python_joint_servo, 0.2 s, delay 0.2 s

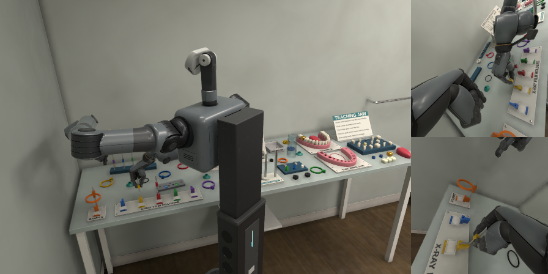R joints 34 14 -72 108 11 -74 58, 399 175 949, -9 10 -99, 83 55 -2, 0, tips 16 37 123, 24 56 125, 6 45 63, -14 43 56. L joints 27 102 -29 120 127 -55 -49, 468 300 1107, -1 1 -100, -35 94 1, 0, tips 24 -43 81, 23 -47 124, 6 -44 75, -13 -40 67. Torso joints 768. Base. Camera -753 868 1754, 64 -66 -40, -73 -68 -4
right.servo_j([0.586, 0.239, -1.250, 1.879, 0.193, -1.284, 1.006])
right.gripper.move(0.000)
right.move_thumb(0.016, 0.037, 0.123)
right.move_index(0.024, 0.056, 0.125)
right.move_middle(0.006, 0.045, 0.063)
right.move_ring(-0.014, 0.043, 0.056)
left.servo_j([0.477, 1.785, -0.513, 2.094, 2.220, -0.955, -0.856])
left.gripper.move(0.000)
left.move_thumb(0.024, -0.043, 0.081)
left.move_index(0.023, -0.047, 0.124)
left.move_middle(0.006, -0.044, 0.075)
left.move_ring(-0.013, -0.040, 0.067)
torso.move(0.768)
base.move(0.000, 0.000, 0.000)

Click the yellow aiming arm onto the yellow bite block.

right.servo_j([0.575, 0.237, -1.263, 1.861, 0.177, -1.263, 1.011])
right.move_thumb(0.023, 0.061, 0.113)
right.move_index(0.022, 0.030, 0.112)
right.move_ring(-0.013, 0.042, 0.057)
left.move_thumb(0.024, -0.044, 0.080)
left.move_index(0.023, -0.048, 0.124)
